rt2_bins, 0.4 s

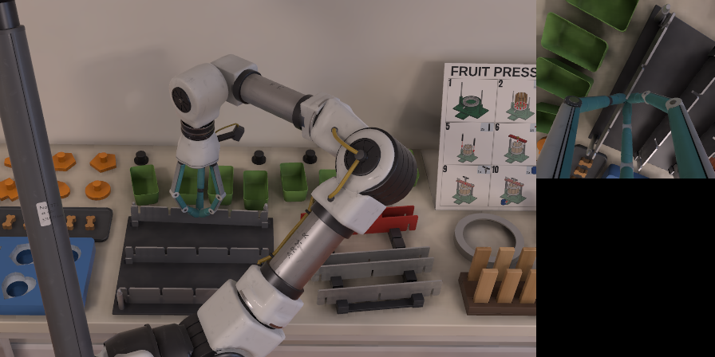R 520 -293 889, 3 1 -100, -93 38 -2, 0, tips 0 -5 198, 4 4 199, -3 5 199. Base. Camera -563 -7 1980, 69 -27 -67, -34 -94 3

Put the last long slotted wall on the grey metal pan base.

0 128 128 128 128 128 128 200 128 128 128 128 128 128 128 128 128 128 128 128
